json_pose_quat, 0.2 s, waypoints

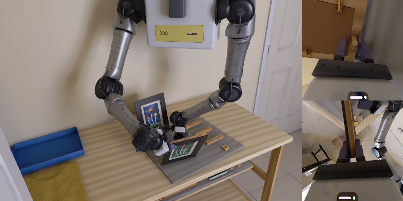R 320 23 208, -70 35 -63, -70 -54 47, 16. L 157 12 55, 87 24 -43, -36 -28 -89, 34. Base. Camera 1076 270 854, -81 -34 -47, -36 93 -7
{"right": {"position": [0.320, 0.023, 0.208], "rotation": [0.041, 0.766, -0.477, -0.428], "gripper": 0.016}, "left": {"position": [0.157, 0.012, 0.055], "rotation": [0.395, -0.715, 0.451, -0.359], "gripper": 0.034}, "base": [0.000, 0.000, 0.000]}

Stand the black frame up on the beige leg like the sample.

{"right": {"position": [0.320, 0.023, 0.209], "rotation": [0.042, 0.764, -0.476, -0.434], "gripper": 0.000}, "left": {"position": [0.136, 0.028, 0.064], "rotation": [0.396, -0.715, 0.451, -0.359]}}
